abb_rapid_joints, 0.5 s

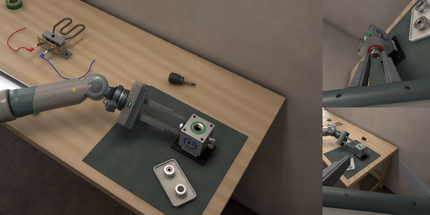R joints -14 58 63 111 -71 87 -25, 440 -562 335, 73 54 -43, 57 -82 -6, 128. L joints 48 13 -57 74 -78 37 -107, 697 -167 64, 20 -95 -26, -70 5 -71, 29. Torso joints 725. Camera 125 -377 906, 56 26 -78, 48 -87 5
T_ROB_R: MoveAbsJ [-13.8,58.0,63.2,110.6,-70.7,87.4,-25.2], vmax, fine, tool0;
T_ROB_R: g_MoveTo 128.0;
T_ROB_L: MoveAbsJ [48.1,13.0,-57.4,74.1,-77.9,36.8,-107.1], vmax, fine, tool0;
T_ROB_L: g_MoveTo 28.7;
Set_torso [724.7];

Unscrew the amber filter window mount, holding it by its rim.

T_ROB_R: MoveAbsJ [-13.8,58.0,63.3,110.6,-70.6,87.4,-25.1], vmax, fine, tool0;
T_ROB_L: MoveAbsJ [60.5,4.5,-61.6,45.9,-59.1,65.9,-66.5], vmax, fine, tool0;
T_ROB_L: g_MoveTo 0.0;
